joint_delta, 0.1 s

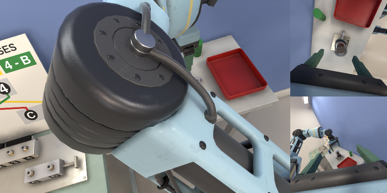R joints 82 36 -14 142 -105 65 28, 414 -85 343, 46 88 -8, 87 -47 -13, 110. L joints -8 138 34 99 124 -71 127, 521 321 149, 0 0 -100, -100 -8 0, 90. Torso joints 344. Base. Camera 161 432 569, 52 3 -85, -20 -97 -15

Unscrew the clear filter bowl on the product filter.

L501498499503498501501496 B500500500
